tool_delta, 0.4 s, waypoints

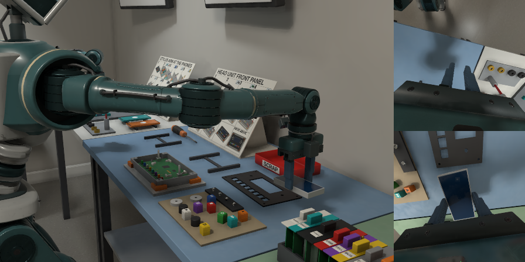R 257 417 997, 1 100 0, 84 -1 54, 57. L -384 377 1599, 0 100 -1, -47 0 88, 23. Base. Camera 507, 0 27 96, 100 0 0

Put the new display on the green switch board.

R641449497501500503491 L500500500 B500500500
